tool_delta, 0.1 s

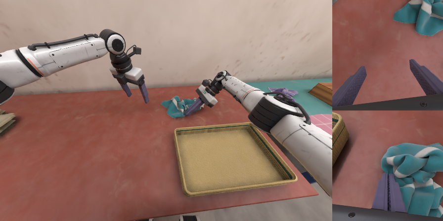R 131 478 458, -59 79 -14, -23 0 97, 2. L -143 347 445, 10 98 18, 89 0 -46, 100. Base. Head 0 45. Camera 1296, 0 71 71, 100 0 0

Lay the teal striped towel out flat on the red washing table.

R498500502500499500498 L505502504501501499460 B500500500
